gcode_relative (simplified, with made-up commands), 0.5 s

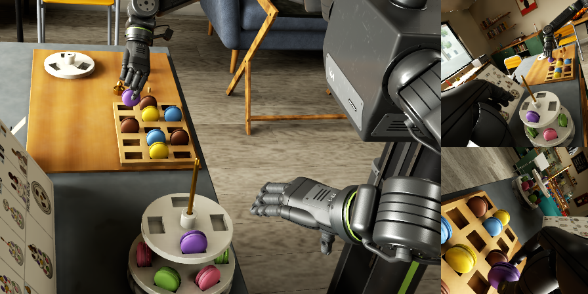R 491 -296 92, 23 8 -97, -7 100 7, 12, tips 13 20 105, 14 52 106, 6 37 57, -8 34 52, -18 33 47. L 336 375 298, -3 -36 -93, -66 71 -25, 81, tips 13 10 103, 18 -89 104, 3 -90 105, -11 -90 102, -24 -88 86. Base. Camera 616 906 804, -24 -79 -57, -97 19 14

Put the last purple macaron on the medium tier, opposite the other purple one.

T1 G91 G1 X-18.5 Y129.8 Z28.3 A0.2 B-1.9 C1.7 S0.0
T1 M100 (middle) 0.0 0.1 -1.9
T1 M100 (ring) -0.1 -0.1 -1.9
T1 M100 (little) -0.9 1.0 -1.1
T2 G91 G1 X0.0 Y0.3 Z-0.1
